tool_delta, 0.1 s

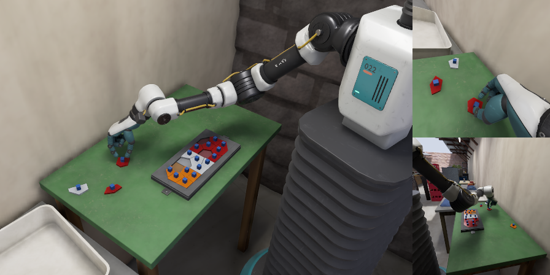R -254 827 896, -1 97 -24, -100 0 4, 11, tips 15 28 124, 15 66 126, 6 43 74, -10 40 66, -21 39 60. Base. Camera 1726, 2 64 77, 100 -3 0

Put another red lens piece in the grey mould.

R497499512500500501501t500500500i500499500m500500499r500500500l500500500 B500500500
